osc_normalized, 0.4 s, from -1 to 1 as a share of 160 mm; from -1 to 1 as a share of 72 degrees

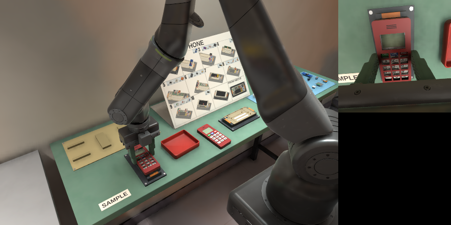R 421 249 47, 0 0 -100, 3 -100 0, 53. Base. Camera -87 442 594, 70 -41 -58, -53 -85 -4

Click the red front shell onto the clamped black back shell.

[-0.001, 0.000, -0.041, 0.000, 0.000, 0.000, -0.15, 0.000, 0.000, 0.000]
